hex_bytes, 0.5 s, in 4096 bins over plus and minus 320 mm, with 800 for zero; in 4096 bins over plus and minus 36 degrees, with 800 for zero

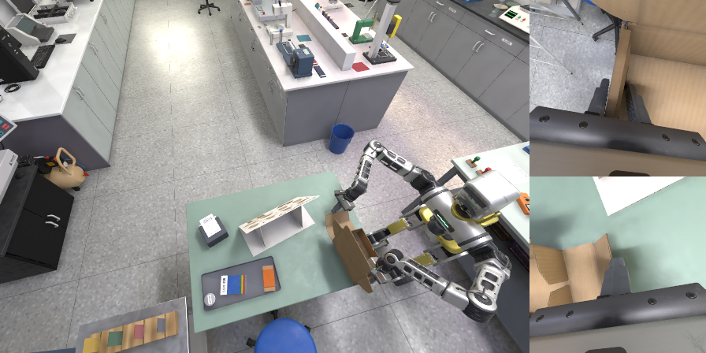R 378 1167 543, -43 87 -22, -31 8 95, 0. L 489 1219 190, -36 88 -31, -28 22 94, 27. Base. Camera 1241, -1 83 55, 100 1 0

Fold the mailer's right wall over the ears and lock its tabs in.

7A58ED89F85280C83CFF6801806800800800800C0F800800800
